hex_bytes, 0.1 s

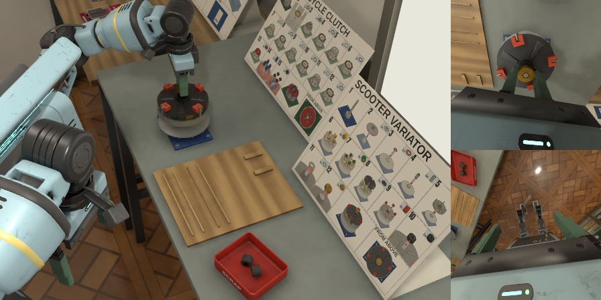R -214 743 542, 0 100 0, -34 0 -94, 110. L -112 960 1207, 0 100 0, -26 0 97, 31. Base. Camera 1946, 0 70 71, 100 0 0

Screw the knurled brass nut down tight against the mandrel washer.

800800800800800800000800800800800800800748800800800
